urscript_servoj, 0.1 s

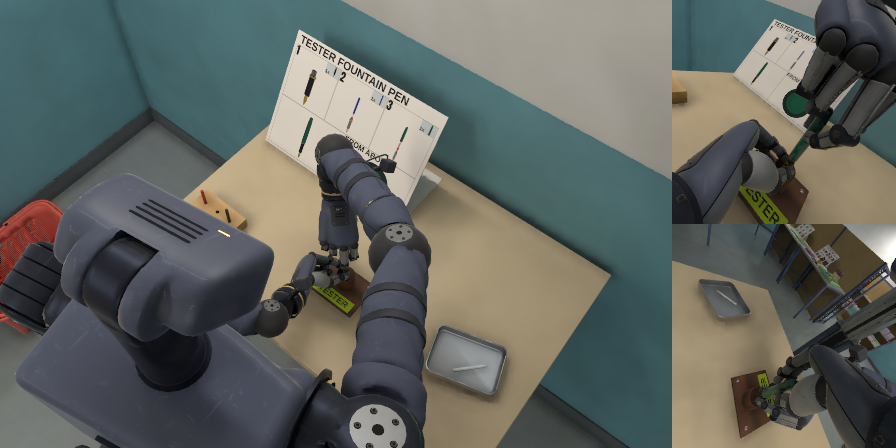R joints 72 -12 -103 36 98 -106 -162, 494 7 142, 0 0 -100, -85 -53 0, 8, tips 15 35 124, 24 57 125, 6 59 125, -10 43 56, -22 42 51. L joints 11 21 -64 91 -50 -51 158, 489 11 63, 58 -64 -50, -74 -67 0, 0, tips 14 -37 124, 16 -56 126, 6 -44 68, -9 -40 61, -21 -40 54. Torso joints 860. Base. Camera -85 -262 1274, 47 24 -85, 45 -89 0
servoj([1.2634, -0.2067, -1.7931, 0.6278, 1.7157, -1.8533, -2.8309]) # right
rq_move(235) # right
set_thumb([0.015, 0.035, 0.124]) # right
set_index([0.024, 0.057, 0.125]) # right
set_middle([0.006, 0.059, 0.125]) # right
set_ring([-0.010, 0.043, 0.056]) # right
set_little([-0.022, 0.042, 0.051]) # right
servoj([0.1893, 0.3682, -1.1129, 1.5918, -0.8694, -0.8922, 2.7526]) # left
rq_move(255) # left
set_thumb([0.014, -0.037, 0.124]) # left
set_index([0.016, -0.056, 0.126]) # left
set_middle([0.006, -0.044, 0.068]) # left
set_ring([-0.009, -0.040, 0.061]) # left
set_little([-0.021, -0.040, 0.054]) # left
set_torso([0.860])
set_base([0.000, 0.000, 0.0000])

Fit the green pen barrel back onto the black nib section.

servoj([1.2617, -0.2058, -1.7880, 0.6230, 1.7190, -1.8526, -2.8193]) # right
rq_move(244) # right
set_thumb([0.015, 0.038, 0.123]) # right
set_middle([0.006, 0.058, 0.125]) # right
set_ring([-0.011, 0.044, 0.055]) # right
set_little([-0.021, 0.041, 0.051]) # right
servoj([0.1888, 0.3693, -1.1125, 1.5941, -0.8692, -0.8930, 2.7520]) # left
set_thumb([0.017, -0.053, 0.118]) # left
set_index([0.019, -0.035, 0.117]) # left
set_middle([0.006, -0.044, 0.066]) # left
set_ring([-0.010, -0.040, 0.058]) # left
set_little([-0.021, -0.040, 0.053]) # left
set_base([0.000, 0.000, -0.0001])
